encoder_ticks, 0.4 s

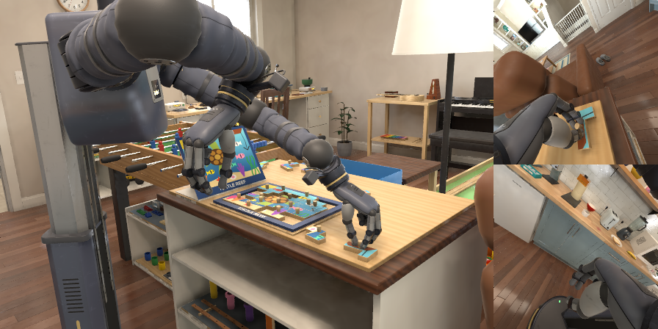R joints 104 62 -112 137 -70 108 39, 265 -295 255, 0 0 -100, -81 -59 0, 19, tips 15 30 124, 24 64 125, 6 64 126, -10 41 66, -22 39 59. L joints 57 4 -85 68 32 -52 48, 574 -103 39, 0 0 -100, -87 49 0, 5, tips 14 -36 125, 24 -56 126, 6 -56 126, -10 -41 66, -21 -39 60. Torso joints 817. Base. Camera 328 -1005 473, 0 97 -25, 100 -1 -5
3230,2754,776,3608,1253,3278,2495,19,15,30,124,24,64,125,6,64,126,-10,41,66,-22,39,59,2698,2098,1077,2825,2407,1459,2591,5,14,-36,125,24,-56,126,6,-56,126,-10,-41,66,-21,-39,60,817,0,0,2048

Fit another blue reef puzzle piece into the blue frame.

3230,2754,776,3610,1253,3277,2497,19,14,30,124,24,64,125,6,64,126,-10,41,66,-21,39,59,2717,2113,1083,2867,2421,1427,2595,1,15,-39,124,24,-55,125,6,-55,125,-10,-41,64,-21,-39,58,817,0,0,2048
